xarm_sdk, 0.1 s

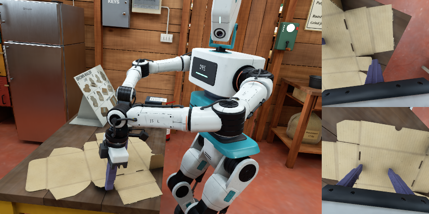R 511 2 15, 8 1 -100, -8 100 0, 92. L 590 243 33, 11 -8 -99, -8 99 -8, 0. Base. Camera 681 859 541, -36 -87 -34, -93 35 8
right.set_servo_cartesian([510.7, 2.1, 15.5, -180.0, 4.4, -175.4])
right.set_gripper_position(614)
left.set_servo_cartesian([590.5, 243.2, 33.4, -175.1, 5.9, -175.0])
left.set_gripper_position(0)
base.move(0.0, 0.0, 0.0)

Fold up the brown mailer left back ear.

right.set_servo_cartesian([510.6, 2.4, 0.7, -180.3, 4.5, -175.4])
right.set_gripper_position(613)
left.set_servo_cartesian([593.0, 228.4, 48.1, -167.8, 6.1, -175.3])
left.set_gripper_position(1)
base.move(0.1, 0.0, 0.0)
